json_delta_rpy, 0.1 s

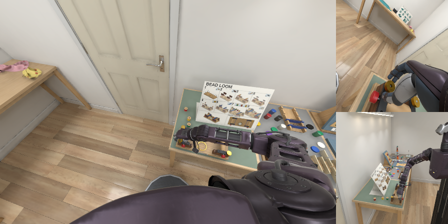R 357 -121 88, 0 0 -100, 56 83 0, 31, tips 13 18 104, 21 61 105, 5 62 105, -9 34 50, -18 34 45. Base. Head -8 55. Camera 122 -14 747, 57 -8 -82, -14 -99 0

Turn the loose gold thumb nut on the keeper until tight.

{"arm": {"position": {"x": 0.5, "y": -1.3, "z": -0.9}, "rotation": {"roll": -0.4, "pitch": 0.0, "yaw": 8.2}}}
